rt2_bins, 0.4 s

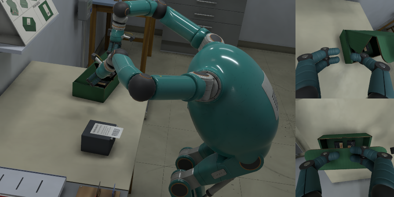R 528 -27 183, 6 1 -100, 2 100 1, 22, tips 0 -20 129, 12 19 130, -12 19 131. L 564 142 143, 58 -43 -70, -28 -90 32, 22, tips 0 20 130, 12 -19 131, -12 -19 131. Base. Camera 16 1781 972, 16 -87 -46, -97 -23 11

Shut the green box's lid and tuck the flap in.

0 126 129 117 127 106 127 211 128 128 128 128 128 128 128 128 128 165 110 162 155 166 142 210 128 128 128 128 128 128 128 128 128 128 128 128
